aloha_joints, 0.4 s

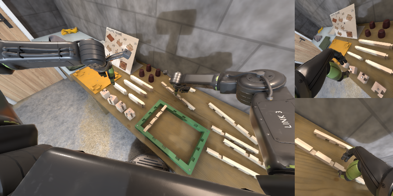R joints 90 13 -121 72 -119 72 -65, 601 -124 52, 0 0 -100, 74 -67 0, 38, tips 15 20 124, 24 73 125, 6 73 125, -10 40 67, -21 39 59. L joints 117 59 -111 128 66 -89 98, 440 265 254, 0 0 -100, -87 -50 0, 28, tips 15 -25 125, 23 -68 126, 6 -68 126, -10 -40 66, -22 -39 60. Torso joints 442. Base. Camera 97 16 603, 59 11 -80, 19 -98 0
[2.047, 1.034, -1.932, 2.240, 1.143, -1.550, 1.713, 0.29, 0.015, -0.025, 0.125, 0.023, -0.068, 0.126, 0.006, -0.068, 0.126, -0.010, -0.040, 0.066, -0.022, -0.039, 0.060, 1.562, 0.220, -2.103, 1.257, -2.079, 1.257, -1.134, 0.39, 0.015, 0.020, 0.124, 0.024, 0.073, 0.125, 0.006, 0.073, 0.125, -0.010, 0.040, 0.067, -0.021, 0.039, 0.059, 0.442, 0.000, 0.000, 0.000]

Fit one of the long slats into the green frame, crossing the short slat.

[2.050, 1.035, -1.931, 2.240, 1.147, -1.551, 1.711, 0.29, 0.016, -0.025, 0.125, 0.023, -0.068, 0.126, 0.007, -0.068, 0.125, -0.010, -0.040, 0.066, -0.021, -0.039, 0.060, 1.481, 0.213, -2.064, 1.204, -2.148, 1.251, -1.140, 0.40, 0.015, 0.020, 0.124, 0.024, 0.073, 0.125, 0.006, 0.074, 0.125, -0.011, 0.040, 0.066, -0.021, 0.039, 0.059, 0.441, 0.000, 0.000, 0.000]
